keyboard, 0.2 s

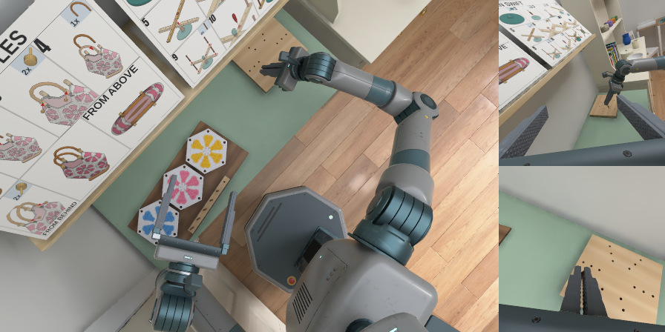R 44 1085 383, -56 79 26, 42 0 91, 5. L -109 723 -17, 18 29 94, 92 27 -27, 128. Camera 1201, -1 100 5, 100 1 0

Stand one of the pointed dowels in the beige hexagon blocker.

R> d19 w46 e7 x5
